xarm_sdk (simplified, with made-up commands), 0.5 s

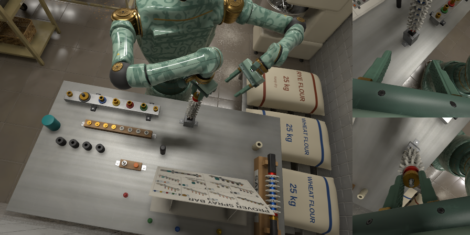R 461 -30 281, 1 -1 -100, -90 -43 0, 27. L 437 147 235, 11 -70 -70, -99 -15 -1, 70. Base. Camera 850 -275 1029, -38 17 -91, 27 96 6
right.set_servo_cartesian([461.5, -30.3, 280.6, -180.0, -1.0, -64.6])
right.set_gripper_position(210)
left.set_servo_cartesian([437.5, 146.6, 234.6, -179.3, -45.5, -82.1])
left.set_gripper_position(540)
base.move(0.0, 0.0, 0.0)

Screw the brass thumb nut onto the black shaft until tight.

right.set_servo_cartesian([461.4, -29.9, 280.0, -179.9, -0.8, -91.8])
right.set_gripper_position(318)
left.set_servo_cartesian([437.4, 146.5, 234.5, -179.3, -45.5, -82.1])
